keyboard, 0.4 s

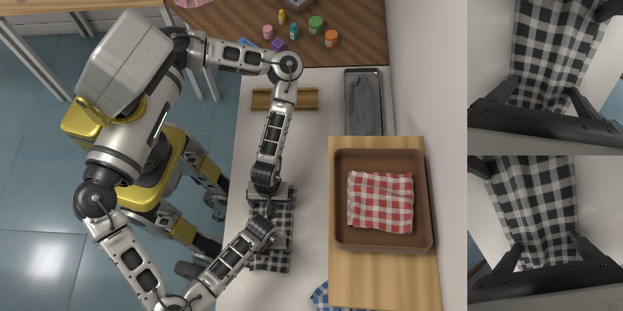R -109 1208 323, 0 100 6, 99 0 -11, 96. L -98 1208 452, -1 100 -5, -99 -1 10, 102. Base. Camera 1222, -15 88 46, 98 17 0

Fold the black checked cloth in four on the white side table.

R> a2 L> a2
